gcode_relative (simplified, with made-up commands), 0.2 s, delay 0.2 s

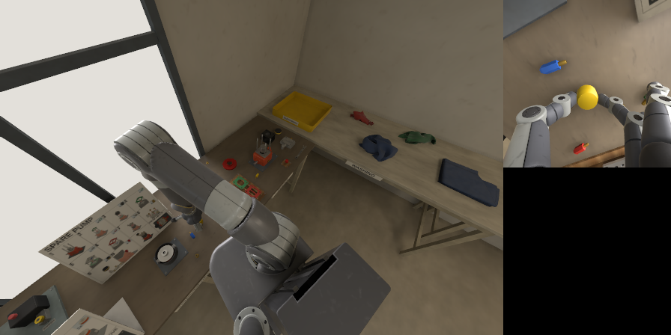R 450 162 829, 5 -1 -100, 97 -24 5, 33, tips 0 -29 175, 30 109 169, 0 27 178, -30 110 169. Base. Camera 0 113 1785, 48 -35 -80, -59 -81 0

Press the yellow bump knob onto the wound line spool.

G91 G1 X-2.5 Y7.5 Z19.9 A0.0 B0.0 C0.0 S17.7
M100 (index) 0.0 -3.1 1.5
M100 (ring) 0.0 -2.3 1.6
